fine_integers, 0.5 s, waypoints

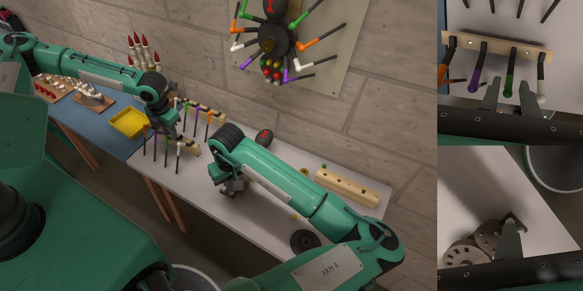R 447 -65 96, 0 -1 -100, -86 52 0, 0. L 500 220 125, 4 0 -100, -1 -100 0, 30. Base. Camera 103 -323 801, 50 41 -76, 56 -82 -8
44690,-6456,9606,15393,-27324,73,0,50032,22041,12521,-31381,175,-624,2964,0,0,0

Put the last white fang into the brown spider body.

44631,-6399,6818,15404,-27331,61,35,50055,22061,12492,-31373,172,-616,2964,5,8,5
